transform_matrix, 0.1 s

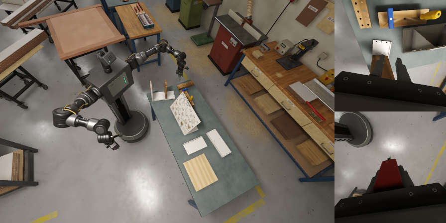R 505 -422 496, -1 1 -100, 99 -15 -1, 42. L 449 582 313, 10 -18 -98, 64 -74 20, 30. Base. Camera 964 -432 1575, -26 40 -88, 80 59 4
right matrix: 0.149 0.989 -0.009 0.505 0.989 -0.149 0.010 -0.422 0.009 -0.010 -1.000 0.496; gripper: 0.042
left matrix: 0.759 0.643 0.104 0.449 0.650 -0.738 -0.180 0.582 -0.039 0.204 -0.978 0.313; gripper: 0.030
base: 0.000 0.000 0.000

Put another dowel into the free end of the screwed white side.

right matrix: 0.149 0.989 -0.008 0.505 0.989 -0.149 0.010 -0.421 0.009 -0.010 -1.000 0.497; gripper: 0.032
left matrix: 0.571 0.809 0.138 0.448 0.817 -0.546 -0.185 0.595 -0.075 0.218 -0.973 0.303
